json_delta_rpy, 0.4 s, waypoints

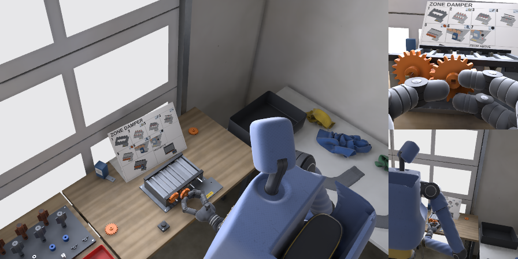R 524 -210 59, 100 -7 2, -7 -100 -1, 6, tips 0 -16 159, 15 15 161, -15 10 160. Base. Camera -164 689 1736, 42 -55 -72, -76 -64 5

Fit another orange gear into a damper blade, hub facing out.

{"arm": {"position": {"x": 16.6, "y": -1.3, "z": -1.2}, "rotation": {"roll": 2.2, "pitch": -0.7, "yaw": 0.0}, "grip": 0.02, "thumb": {"thumb_x": 0.0, "thumb_y": 1.5, "thumb_z": -1.0}, "index": {"index_x": 0.0, "index_y": -2.6, "index_z": -2.0}, "middle": {"middle_x": 0.0, "middle_y": -0.3, "middle_z": -0.5}}, "base": {"forward": 0.0, "left": -0.1, "turn_left": 0.0}}
